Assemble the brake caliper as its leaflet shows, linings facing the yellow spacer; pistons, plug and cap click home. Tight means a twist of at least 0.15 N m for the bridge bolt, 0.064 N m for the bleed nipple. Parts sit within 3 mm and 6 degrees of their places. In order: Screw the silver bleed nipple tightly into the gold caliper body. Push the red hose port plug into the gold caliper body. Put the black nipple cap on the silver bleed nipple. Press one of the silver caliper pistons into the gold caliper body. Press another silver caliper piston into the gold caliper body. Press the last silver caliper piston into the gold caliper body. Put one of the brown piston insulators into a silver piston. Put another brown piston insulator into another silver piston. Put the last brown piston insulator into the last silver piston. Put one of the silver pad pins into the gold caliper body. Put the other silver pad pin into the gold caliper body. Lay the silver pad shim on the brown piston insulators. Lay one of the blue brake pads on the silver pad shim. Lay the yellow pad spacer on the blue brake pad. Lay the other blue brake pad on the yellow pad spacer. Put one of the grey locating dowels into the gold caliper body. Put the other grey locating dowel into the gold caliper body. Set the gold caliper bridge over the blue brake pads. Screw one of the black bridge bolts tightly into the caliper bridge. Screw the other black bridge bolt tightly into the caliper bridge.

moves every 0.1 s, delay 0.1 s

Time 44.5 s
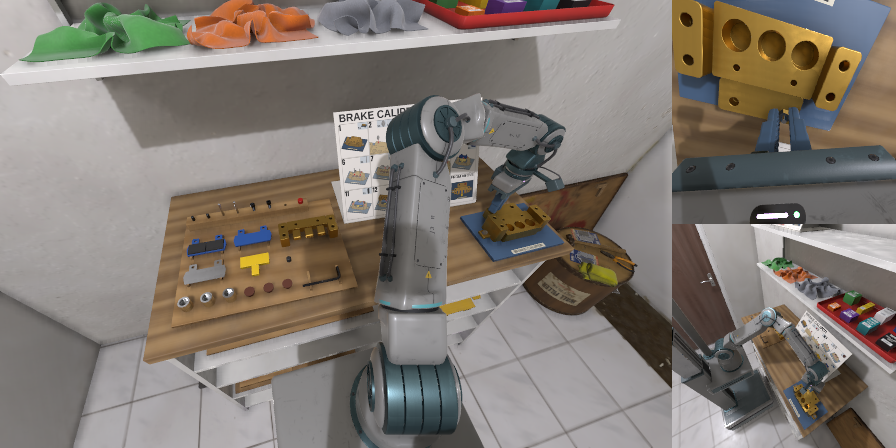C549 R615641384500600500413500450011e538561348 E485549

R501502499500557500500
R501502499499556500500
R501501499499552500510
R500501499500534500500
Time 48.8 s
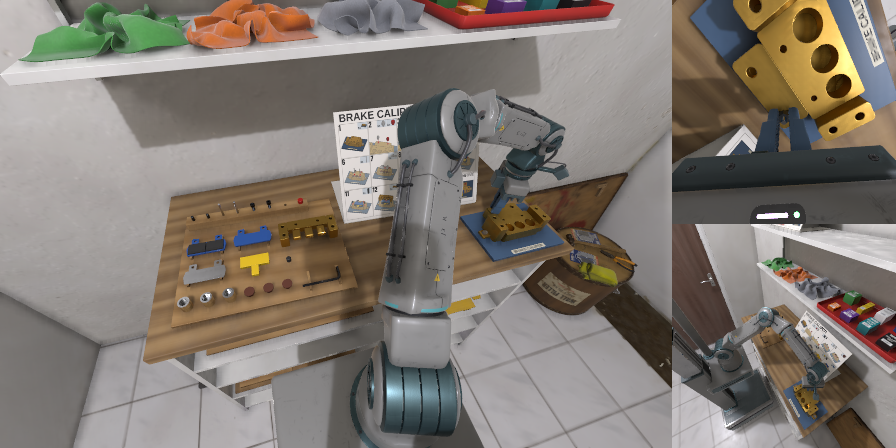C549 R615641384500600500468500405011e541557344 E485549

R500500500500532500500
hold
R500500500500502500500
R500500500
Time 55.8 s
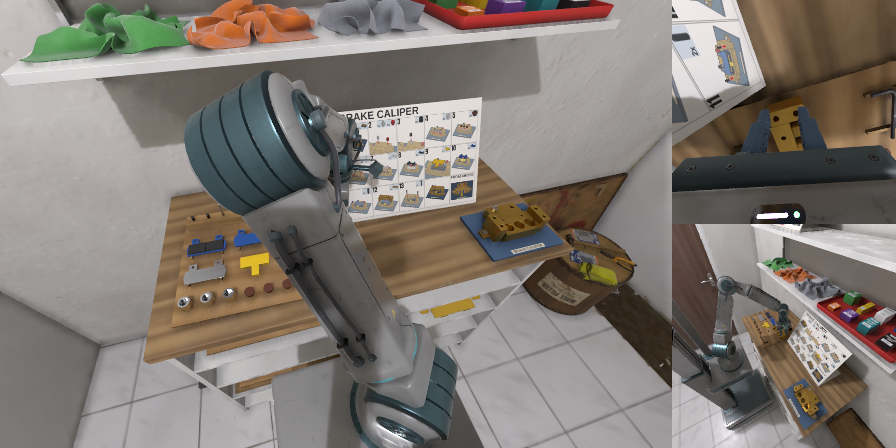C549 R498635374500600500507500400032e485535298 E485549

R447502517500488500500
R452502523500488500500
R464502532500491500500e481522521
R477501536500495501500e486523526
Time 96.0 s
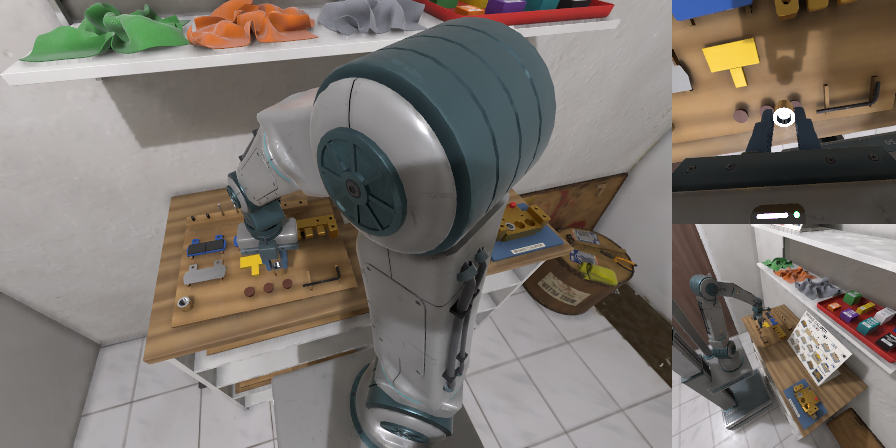C549 R473633333500600500599500512024e514521279 E485549

R554494517500516499500
R554494517501516499500
R554494516501516499500
R555494516500516500500
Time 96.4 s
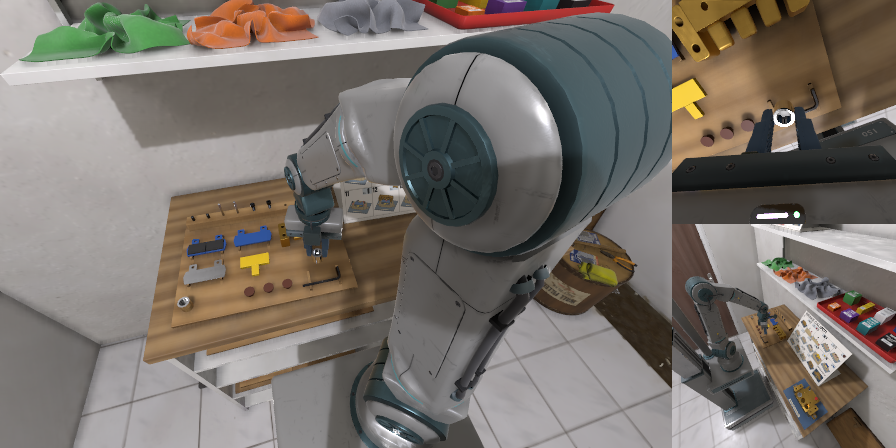C549 R495631340500600501599500489024e525519277 E485549

R555495516500516500500
R554495516500516499500
R554495515500516499500
R555495515500516499500
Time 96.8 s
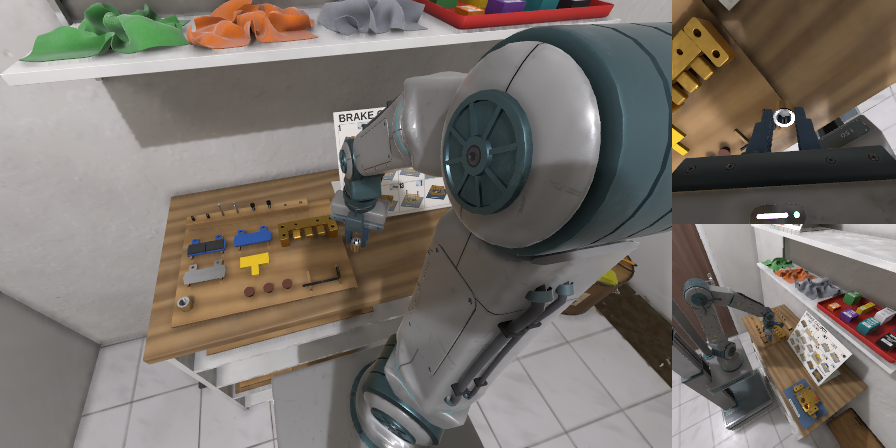C549 R520629347500600500593500464024e531519276 E485549

R555496515500516499500
R555496515500516499500
R555496514500516500500e485502519
R555496514500516500500e480504525
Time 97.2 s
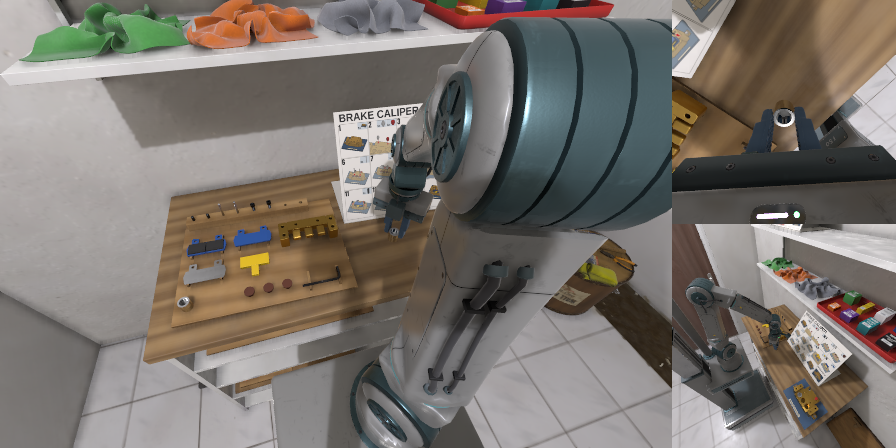C549 R540627352500600500584500446024e530520279 E485549

R554496514501515499500e479506532
R556497514500516499500e484509538
R556497513500516499500e490512542
R556498512500516500500e497514543
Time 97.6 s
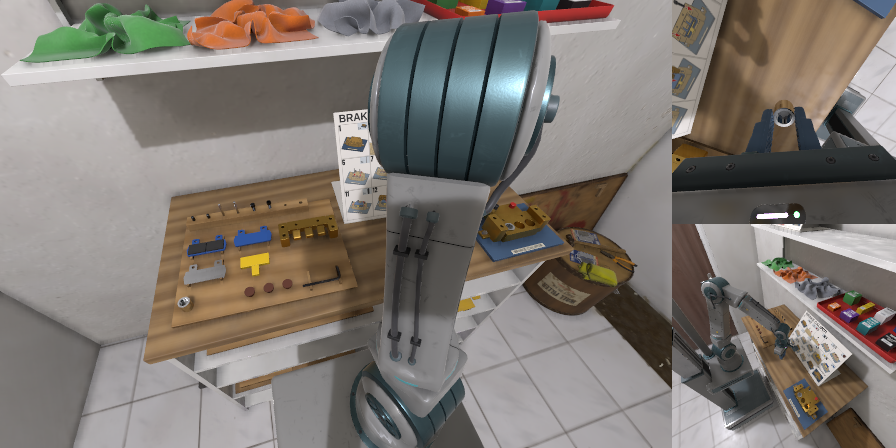C549 R563626358500600500569500428024e522522292 E485549

R555499512500516500500
R556499512500516500500
R556500511500516499500
R556501510501516499500
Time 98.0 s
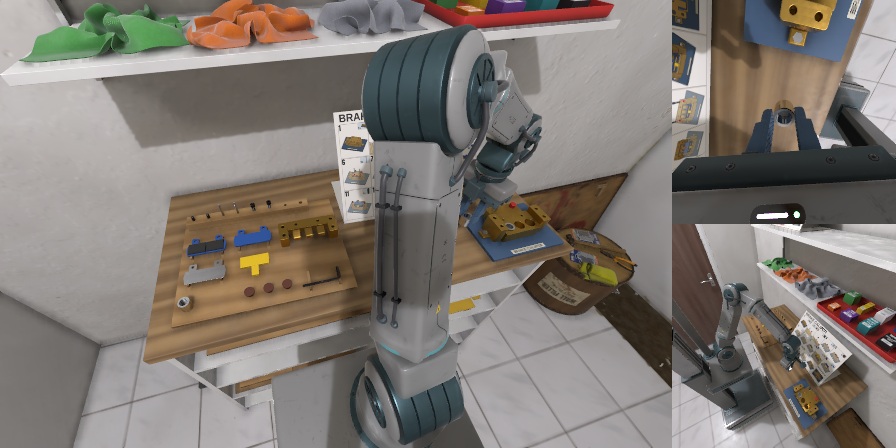C549 R586625362500600499551499414024e523529311 E485549

R556502510501516499500
R556504511501515500500
R555506510500512500500e533527533
R551509508500507500500e533527528
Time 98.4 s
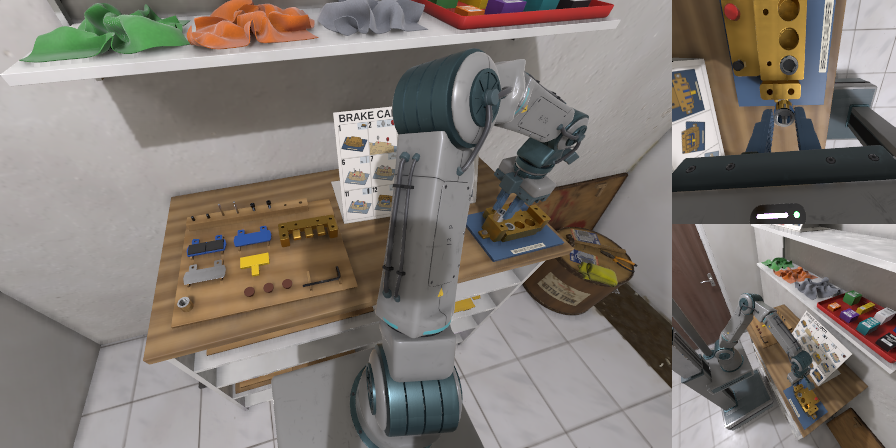C549 R609627367500600500531500405024e534538326 E485549

R544512507
R531514505
R519514503501500499500
R507509502
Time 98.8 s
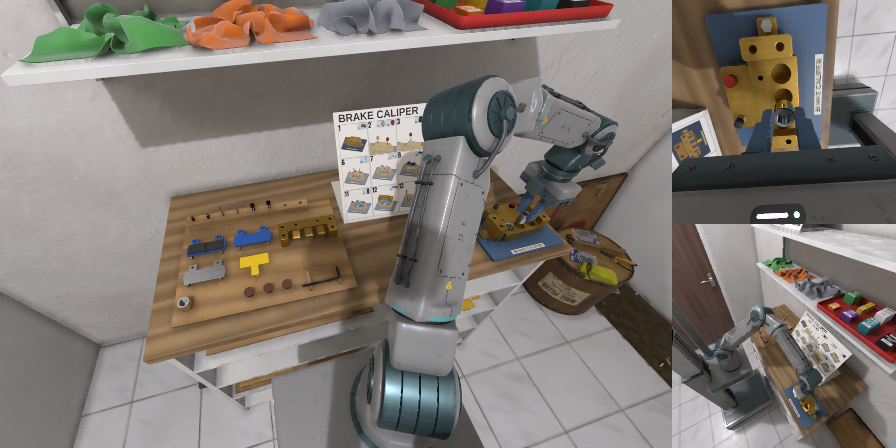C549 R626632369500600499527500404024e547548335 E485549

hold
hold
R500499500
hold
R500502500
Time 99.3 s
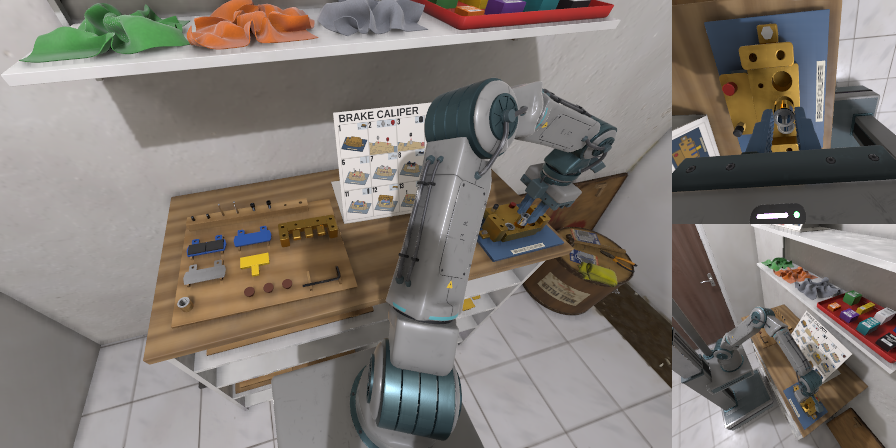C549 R627633369501600500527500404024e549550336 E485549

R500504500499500501500
R500505500
R500505500
R499506499
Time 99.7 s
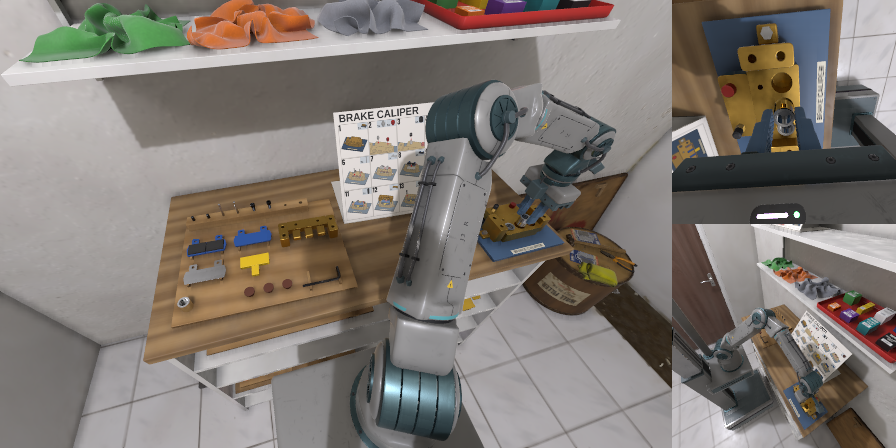C549 R627635370500600499527499404024e549551337 E485549

R499506499
R500506500
R500506500
R500505500
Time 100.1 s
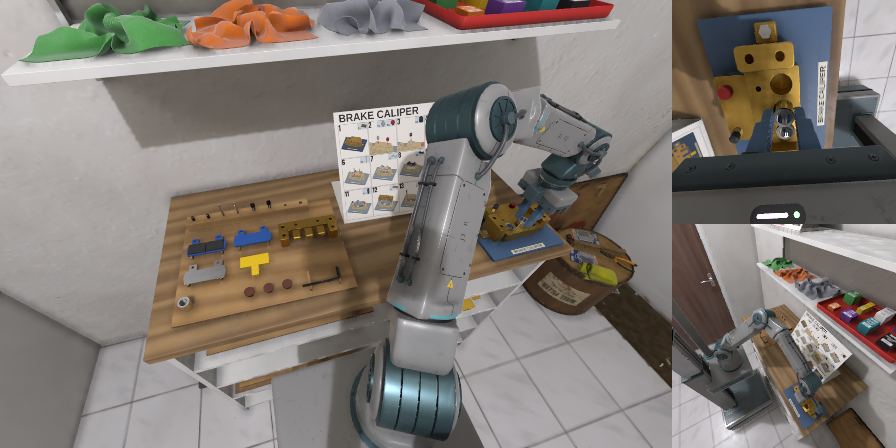C549 R627637369500600499527499404024e550551337 E485549

R500505500
R500505500
R500504500
hold
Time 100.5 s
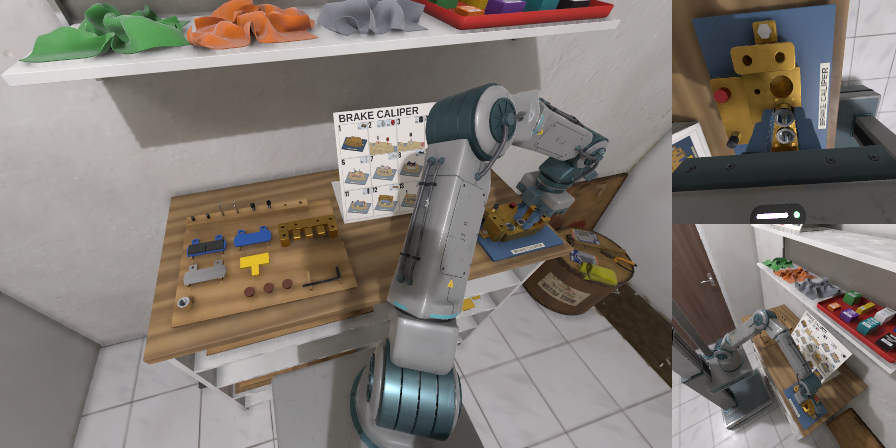C549 R627640369500600499527499404024e550552338 E485549

hold
hold
R500502500
R500504500
R500506500
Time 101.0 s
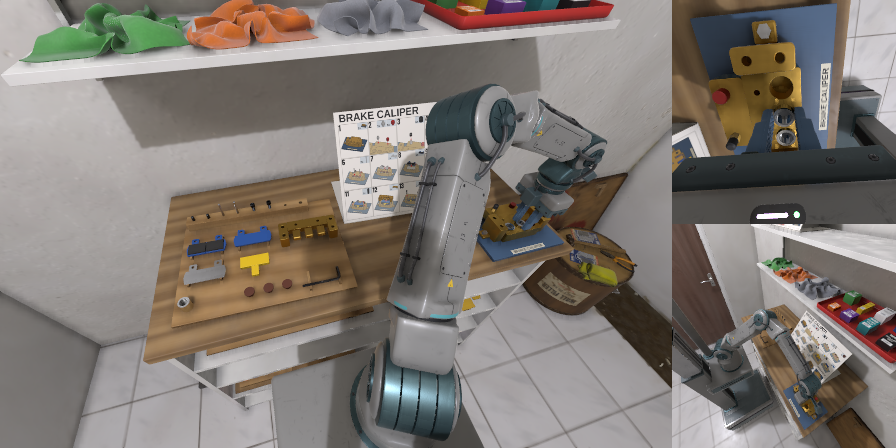C549 R627640370500600499527499404024e550552338 E485549

R500506500
R500508500
R500510500
hold
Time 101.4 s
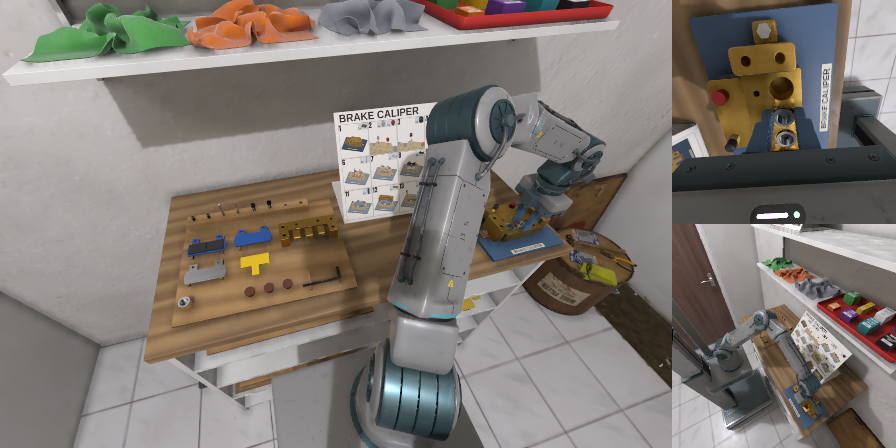C549 R627641370500600500527500404024e551552339 E485549

hold
R500506500
R500503500
R500500500
R500497500
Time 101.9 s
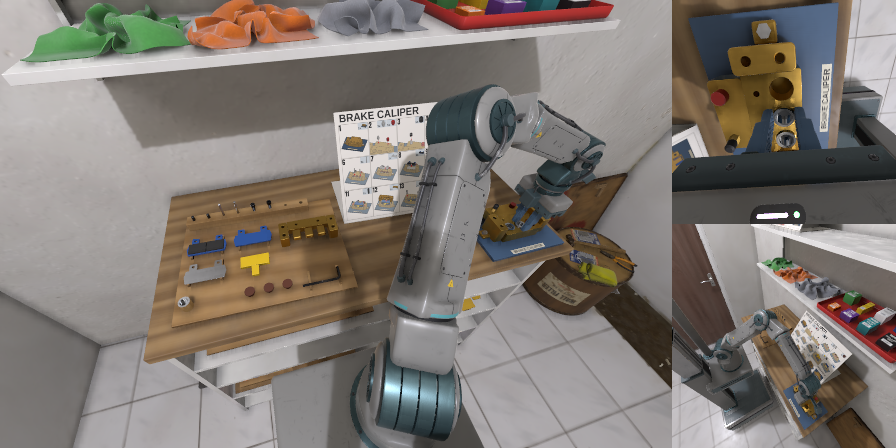C549 R627641370500600500527500404024e551552339 E485549

hold
hold
hold
R500502500
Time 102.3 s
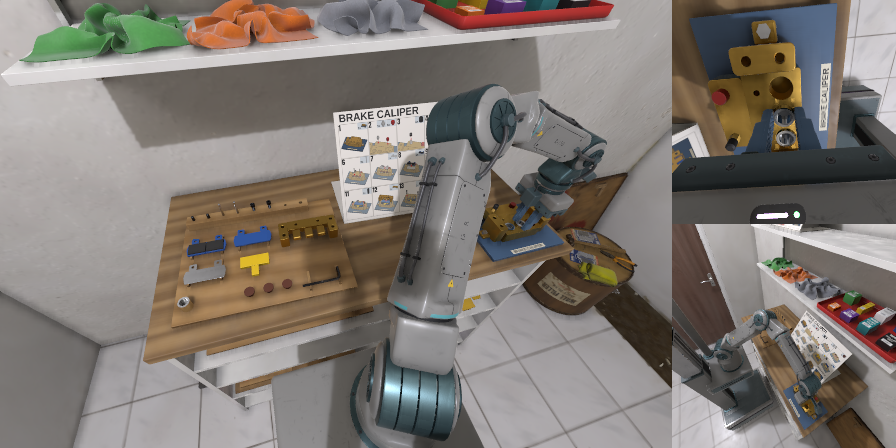C549 R627640369500600499527499404024e550552338 E485549

R500505500
R500507500
R500509500
R500512500
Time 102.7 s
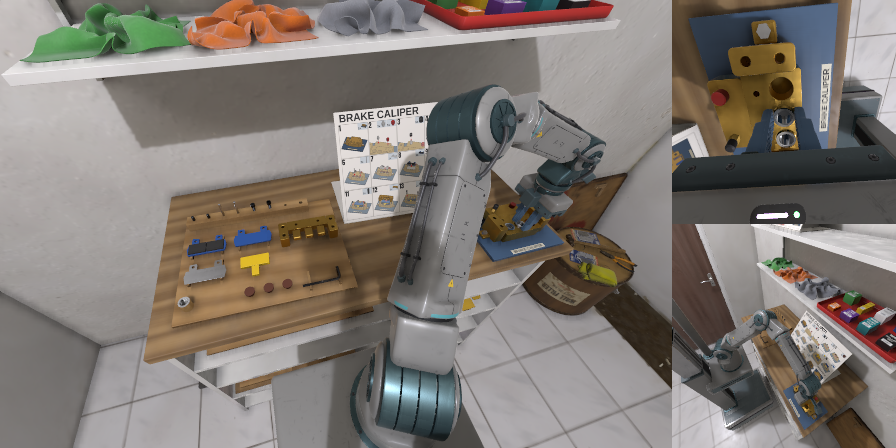C549 R627641370500600500527500404024e551552339 E485549

R500514500
hold
R500513500
R500508500
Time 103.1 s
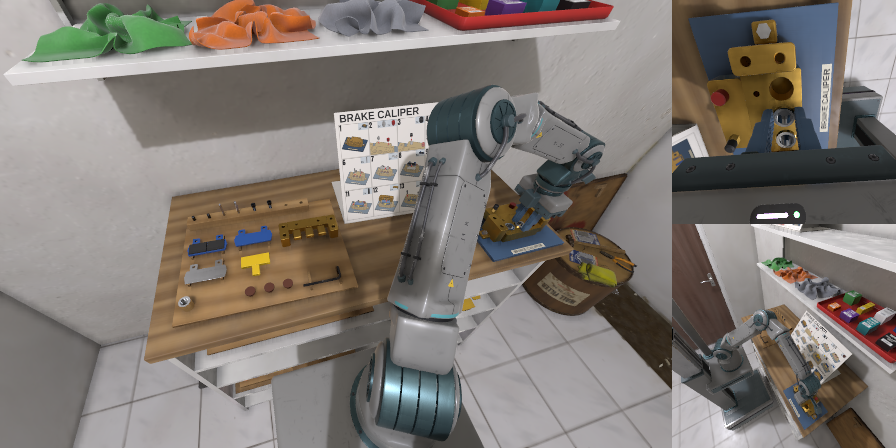C549 R627641370500600500527500404024e551553339 E485549

R500503500
R500500500
R500498500
R500497500
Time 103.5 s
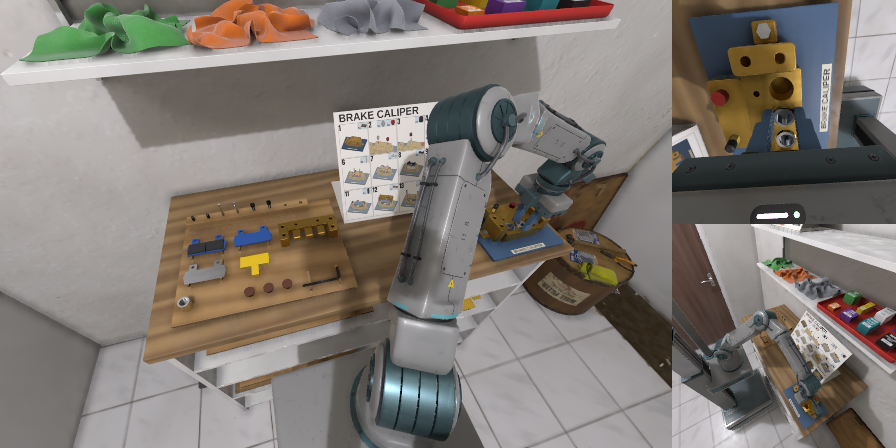C549 R627641369500600499527499404024e551552338 E485549

hold
hold
R500501500
R500501500500500500510
R500501500500500500508
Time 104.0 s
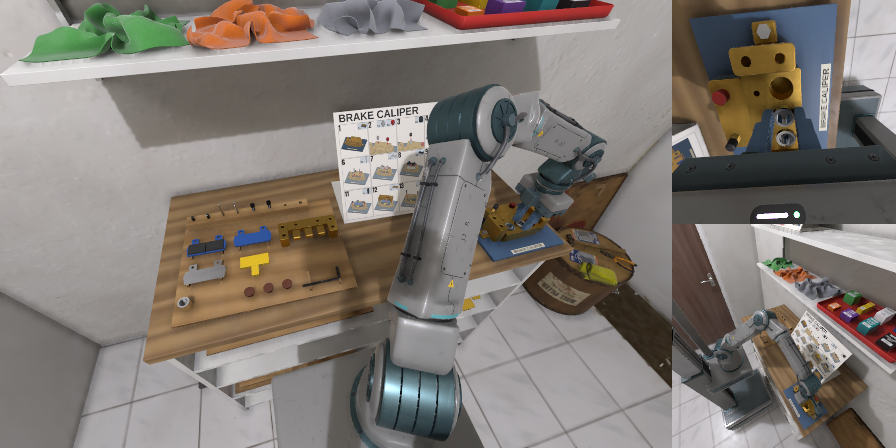C549 R627641370500600499527499404024e551552338 E485549

hold
hold
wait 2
R499500499
R499499499500500500468
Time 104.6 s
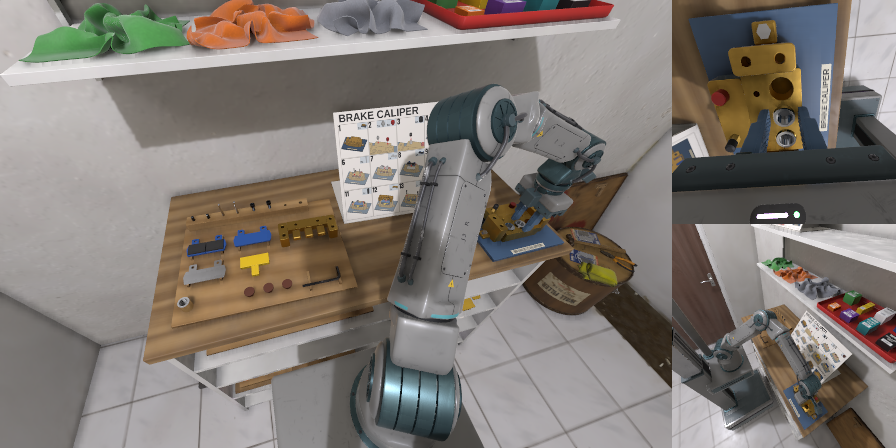C549 R627641369500600499527499404032e551552338 E485549

hold
hold
hold
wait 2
R500500500500500500510
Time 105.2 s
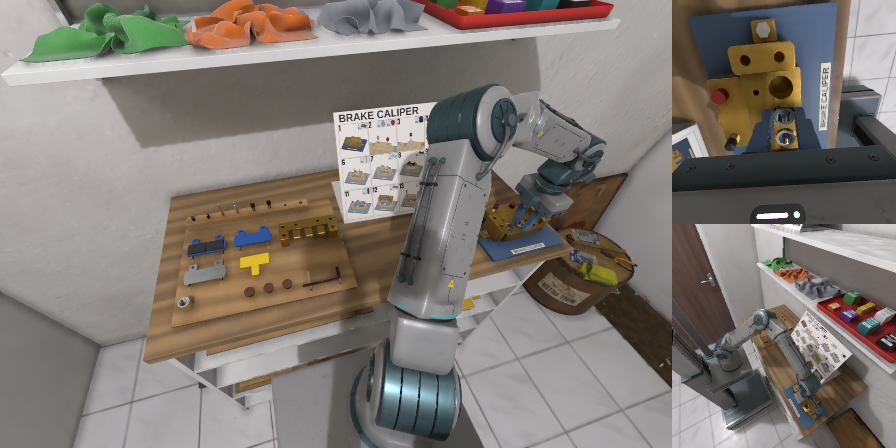C549 R627641369500600499527499404024e550552338 E485549

R500500500500500500507
hold
hold
R500499500
hold
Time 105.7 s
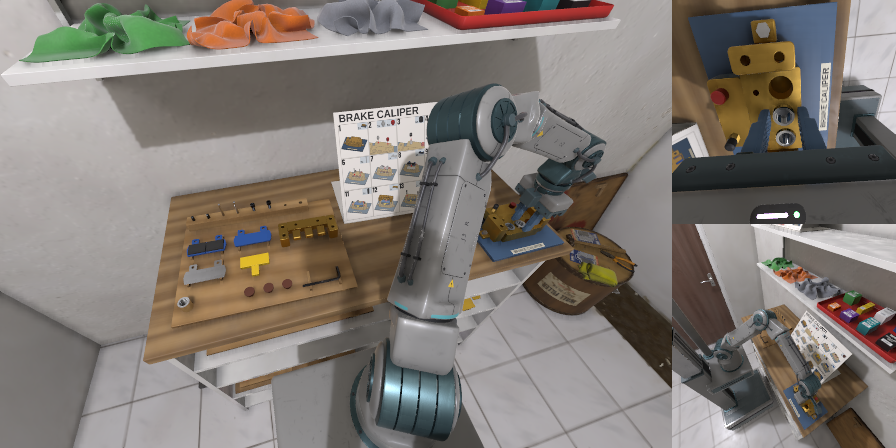C549 R627641369500600499527499404031e550552338 E485549

R500498500
hold
R500500500500500500469
hold
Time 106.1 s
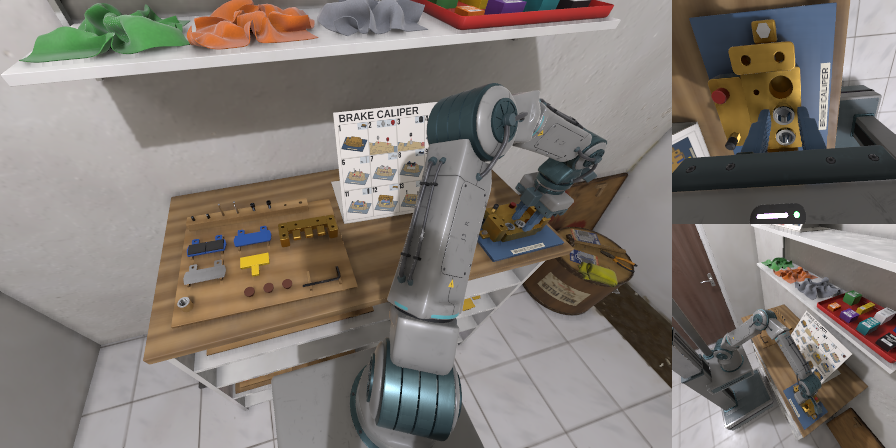C549 R627640369500600499527499404031e550552338 E485549

hold
hold
hold
hold
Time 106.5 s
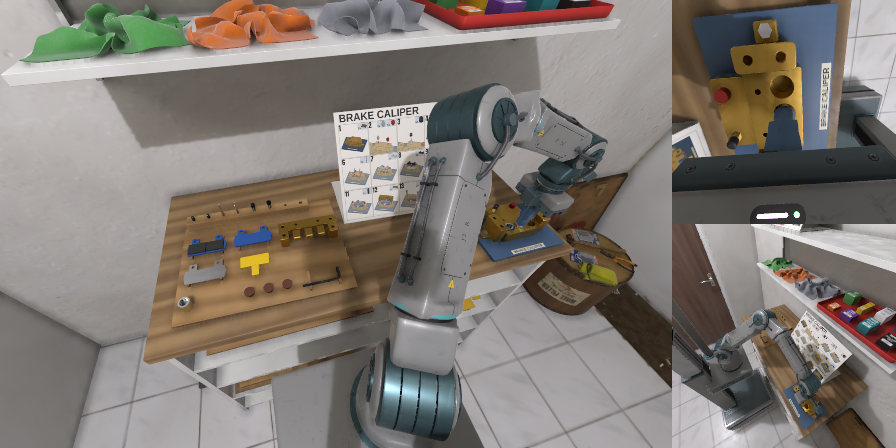C549 R627640370500600500527500404000e550552338 E485549

R499503499
R499505499e498504504
R500507499
R500509499
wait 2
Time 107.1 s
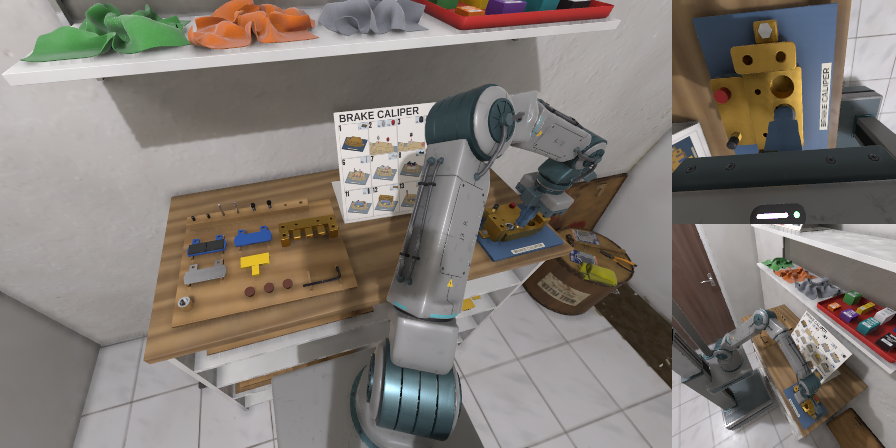C549 R627640370500600500527500404000e550552339 E485549

hold
R500505498
R499501498
R499498498
R500496499500501500534
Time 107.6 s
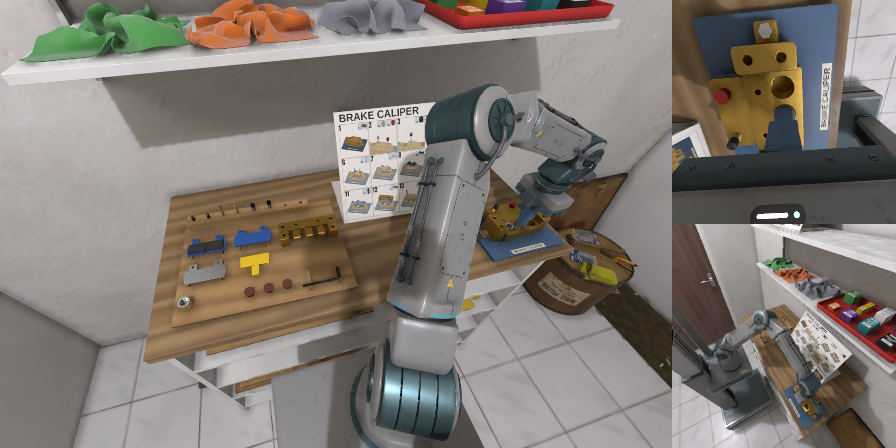C549 R627640370500600500527500404000e550552338 E485549

R500496500
R500499500500500500500
hold
R500500500
